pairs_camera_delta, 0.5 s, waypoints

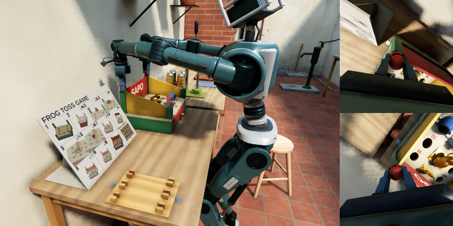R -155 -273 1408, -2 91 40, 59 34 -73, 32. L -243 -135 1117, 2 91 41, -4 -41 91, 32. Base. Camera 563, 1 -91 -40

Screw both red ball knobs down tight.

R: position x=+1 y=+0 z=-1 rotation rx=+0.0 ry=+0.2 rz=-0.1 grip=-32 | L: position x=-1 y=+1 z=-1 rotation rx=-0.7 ry=+50.3 rz=+22.0 grip=-32 | base forward=+0 left=+0 turn_left=+0.0
